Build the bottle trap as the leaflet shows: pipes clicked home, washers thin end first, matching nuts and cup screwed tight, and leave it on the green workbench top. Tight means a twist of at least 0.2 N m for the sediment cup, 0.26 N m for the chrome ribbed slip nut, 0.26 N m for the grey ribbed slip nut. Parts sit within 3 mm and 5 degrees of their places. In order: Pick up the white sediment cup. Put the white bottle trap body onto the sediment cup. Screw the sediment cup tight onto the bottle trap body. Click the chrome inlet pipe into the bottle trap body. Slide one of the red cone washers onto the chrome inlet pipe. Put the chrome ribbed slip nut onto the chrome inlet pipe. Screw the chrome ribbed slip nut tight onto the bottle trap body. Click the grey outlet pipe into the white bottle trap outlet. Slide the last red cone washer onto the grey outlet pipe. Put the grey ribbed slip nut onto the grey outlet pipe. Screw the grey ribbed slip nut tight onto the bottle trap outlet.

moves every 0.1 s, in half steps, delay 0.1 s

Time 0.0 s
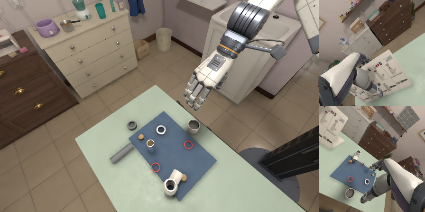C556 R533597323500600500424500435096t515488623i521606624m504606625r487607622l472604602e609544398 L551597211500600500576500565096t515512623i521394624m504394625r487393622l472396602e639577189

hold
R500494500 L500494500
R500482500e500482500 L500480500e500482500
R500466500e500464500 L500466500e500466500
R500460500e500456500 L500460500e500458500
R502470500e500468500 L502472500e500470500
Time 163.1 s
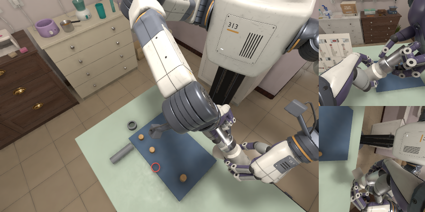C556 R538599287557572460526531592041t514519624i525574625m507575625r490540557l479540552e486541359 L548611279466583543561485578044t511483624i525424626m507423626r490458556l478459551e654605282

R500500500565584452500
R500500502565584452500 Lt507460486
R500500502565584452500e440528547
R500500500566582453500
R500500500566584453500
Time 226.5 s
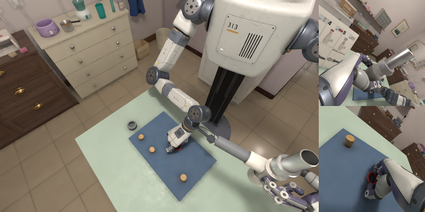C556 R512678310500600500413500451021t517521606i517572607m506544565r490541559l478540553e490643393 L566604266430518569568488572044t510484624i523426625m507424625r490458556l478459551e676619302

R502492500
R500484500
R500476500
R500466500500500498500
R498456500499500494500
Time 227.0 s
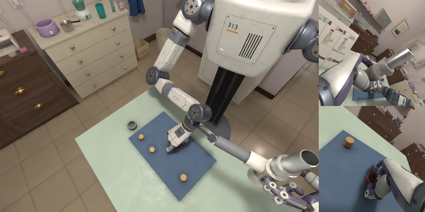C556 R512676310500600500413500450022t517521606i517572608m506545564r490542558l478541552e490643392 L566604266430518569568488572044t510484624i523426625m507424625r490458556l478459551e676619302

R496446501493500487500
R494438499489502478500
R492438500485502466500e480496523
R488440501480502455500e481500535
R486440501475502448500e485506544
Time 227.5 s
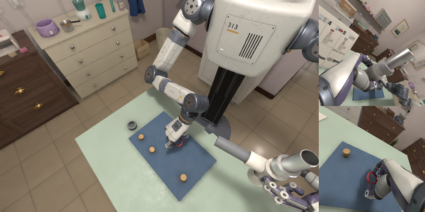C556 R512662310515599493414510451022t517521606i517572608m506545564r490542558l478541552e488642393 L566604266430518569568488572044t510484624i523426625m507424625r490458556l478459551e676619303

R488436501474504442500e491512547
R488434501473504440500
R487432499471504439500
R487434499471502439500
R489438498473502440500
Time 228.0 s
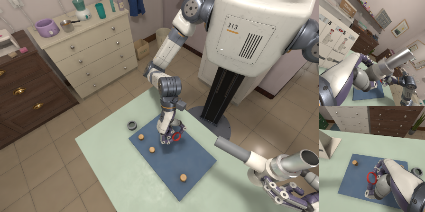C556 R511645309559576471424539447022t517521606i517572608m506545564r490542558l478541552e486644404 L566604266430518569568488572044t510484624i523426625m507424625r490458556l478459551e676619302

R489442498476502444500
R491446498477502448500
R493450497480500451500
R495454497480500455500
R496458499483500457500
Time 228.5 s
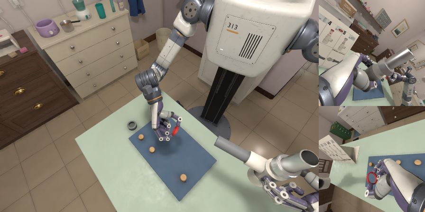C556 R509627307586529459450559437022t517521606i517572608m506545564r490542558l478541552e493649409 L566604266430518569568488572044t510484624i523426625m507424625r490458556l478459551e676619302

R498462498484502461500 L498500502
R499466496484502464500 L486504511i499519495m498520494
R503466493485500468500 L472510520
R510470490489500476500 L456516532
R516474487492500481500 L445520538
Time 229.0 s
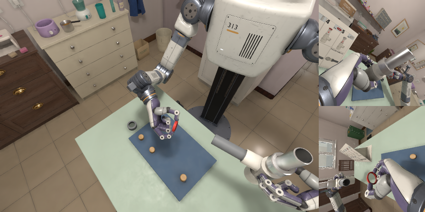C556 R509616306590495456469563429022t517521606i517572608m506545564r490542558l478541552e500653408 L562605269430518569568488572044t510484624i525426625m505424625r490458556l478459551e674621302

R521480485496500489500 L445520540
R521486485497500495500e498498492 L452516535
R518490488500500498500e488494501 L468510523
R512494491500500498500e484494503 L479508515
L489504508
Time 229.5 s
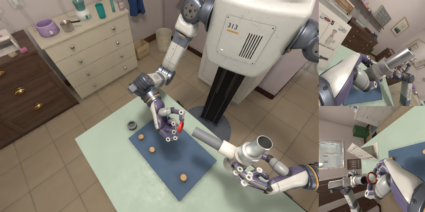C556 R513612303589487457474563427022t517521606i517572608m506545564r490542558l478541552e500653406 L551609277430518569568488572044t510484624i525426625m505424625r490458556l478459551e670624301

R504500497 L493502506
hold
R502498500
hold
hold
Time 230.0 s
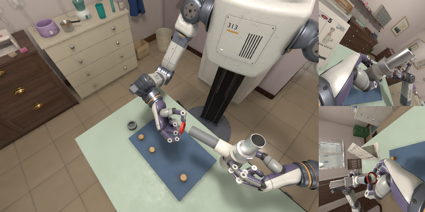C556 R514612302589486457474563427022t517521606i517572608m506545564r490542558l478541552e499652406 L549610278430518569568488572044t510484624i525426625m505424625r490458556l478459551e669624301

hold
R502500500
R507500496500500498500
R511500496497500496500
R511500494497500496500 Lt506459488m500520494
R509500494
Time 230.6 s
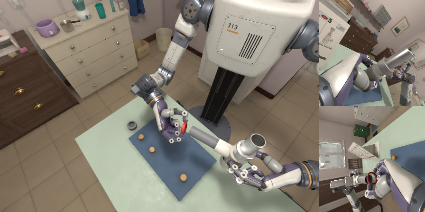C556 R516612302589484457475563426022t517521606i517572608m506545564r490542558l478541552e501653406 L549610278430518569568488572044t510484624i525426625m505424625r490458556l478459551e669624301

R509500494
R511500494
R511500494
R511500494e496498501
R509498496e487496507
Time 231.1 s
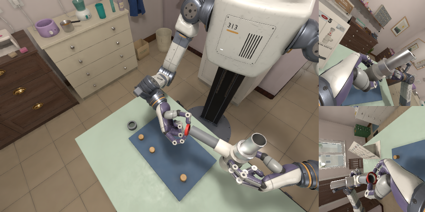C556 R519612300589484457475562426022t517521606i517572608m506545564r490542558l478541552e501653405 L549610278430518569568488572044t509484624i525426625m506424626r490458556l478459551e669624301

R506496501e482494510
R505496503e484494510
R503496504500502500500e489498508
R503496504502506502500 Lt508460487i497519495m500520493
R505498503505510505500
